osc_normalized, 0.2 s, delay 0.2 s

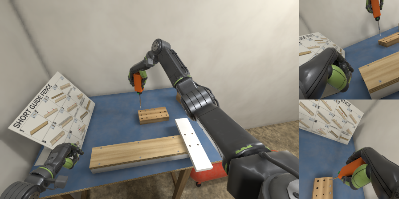R 677 -266 1050, 1 2 -100, 70 71 2, 35, tips 15 22 124, 21 71 125, 4 71 125, -12 71 121, -28 67 110. L 508 73 907, 30 -47 -83, -85 26 -46, 0, tips 21 -44 80, 17 -48 124, 6 -44 75, -10 -40 66, -22 -38 59. Base. Camera 102 -40 1447, 69 -35 -63, -45 -89 0

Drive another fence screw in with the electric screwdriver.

[-0.237, -0.063, 0.070, -0.001, -0.003, 0.057, 0.59, 0.000, 0.000, 0.000, 0.000, 0.000, 0.000, 0.000, 0.000, 0.000, 0.000, 0.000, 0.000, 0.000, 0.000, 0.000, -0.002, 0.001, 0.001, 0.000, 0.000, 0.000, 1.00, 0.000, 0.000, 0.000, 0.000, 0.000, 0.000, 0.000, 0.000, 0.000, 0.000, 0.000, 0.000, 0.000, 0.000, 0.000, 0.000, 0.000, 0.000]
